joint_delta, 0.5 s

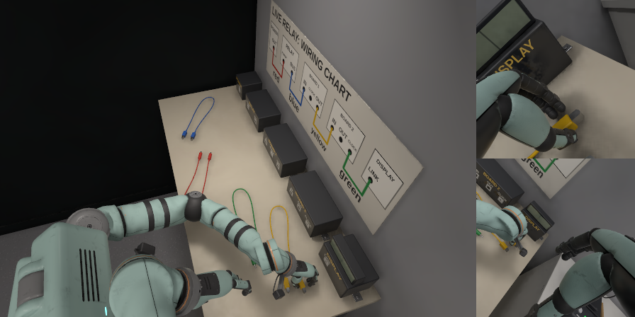R joints 148 58 -70 114 -120 123 -133, 403 -41 338, 0 0 -100, 100 0 0, 81, tips 13 -10 103, 18 89 104, 3 90 105. L joints 80 31 -49 87 63 -91 89, 655 10 16, 4 -16 -99, -100 7 -5, 24, tips 12 -21 105, 18 -57 106, 3 -58 106. Torso joints 123. Base. Camera 395 -212 926, 18 62 -76, 96 -29 -1

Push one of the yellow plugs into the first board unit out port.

R499500500500500500500500 L486522506530506494503501t500500500i500500500m500500500 B500500500
